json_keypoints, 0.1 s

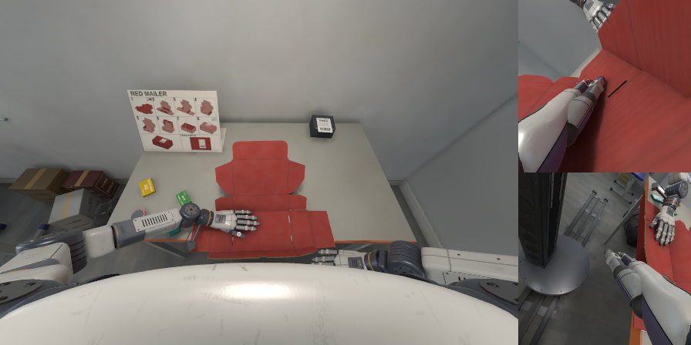R 159 -280 819, -10 -15 -98, 15 98 -16, 29, tips 55 104 74, 27 144 97, 4 153 102, -17 142 101, -40 122 85. L 340 94 733, 6 -36 -93, 5 93 -36, 30, tips 56 -104 74, 27 -144 96, 4 -154 102, -17 -144 98, -40 -123 85. Base. Head 0 56. Camera 120 0 1496, 56 0 -83, 0 -100 0
{"right": {"points": [171.0, -262.7, 936.7, 155.2, -304.3, 822.6, 162.5, -256.2, 814.7], "thumb": [55.4, 104.2, 74.2], "index": [26.6, 143.5, 96.9], "middle": [4.2, 153.4, 102.0], "ring": [-17.0, 142.0, 101.3], "little": [-39.6, 122.4, 85.4]}, "left": {"points": [332.3, 137.4, 845.0, 341.4, 117.2, 724.4, 338.7, 70.9, 742.2], "thumb": [55.7, -104.0, 74.2], "index": [26.5, -143.5, 96.5], "middle": [4.4, -153.9, 101.9], "ring": [-17.3, -144.4, 97.7], "little": [-40.0, -122.9, 85.0]}, "base": [0.0, 0.0, 0.000], "head": [0.000, 0.976]}

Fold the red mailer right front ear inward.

{"right": {"points": [214.1, -269.5, 936.7, 201.6, -307.1, 820.8, 203.5, -258.3, 815.2], "thumb": [55.4, 104.2, 74.1], "index": [25.9, 142.9, 97.6], "middle": [4.2, 152.8, 102.6], "ring": [-17.5, 145.2, 96.8], "little": [-40.2, 122.3, 84.9]}, "left": {"points": [330.6, 136.8, 839.6, 339.5, 113.7, 720.9, 337.2, 80.8, 732.2], "thumb": [55.7, -104.1, 74.1], "index": [26.7, -135.4, 105.6], "middle": [8.2, -148.5, 108.1], "ring": [-17.7, -144.3, 98.1], "little": [-40.1, -122.8, 85.0]}, "base": [0.0, 0.1, 0.000], "head": [-0.002, 0.976]}
